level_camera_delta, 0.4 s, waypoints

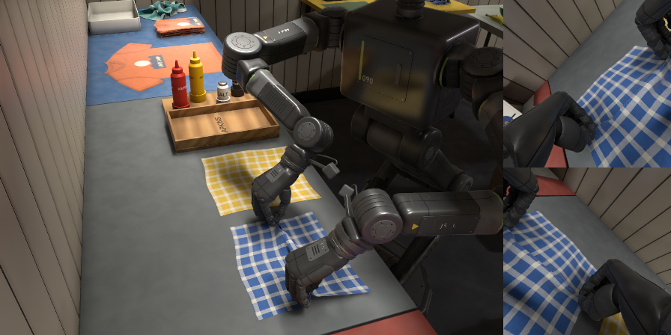R 46 666 742, -1 100 0, -90 -1 -43, 0, tips 16 34 124, 21 48 125, 3 46 125, -12 47 121, -28 49 109. L 100 667 543, -1 100 0, 100 1 9, 0, tips 16 -37 123, 22 -46 124, 4 -45 125, -12 -47 122, -28 -49 109. Base. Camera 688, 0 57 82, 100 0 0

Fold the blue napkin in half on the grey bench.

R505462502499497502501t501512496i499492496m501496498r500500500l500500500 L505462502500503501500t500491497i499506497m500502499r500500500l500499500 B500500500
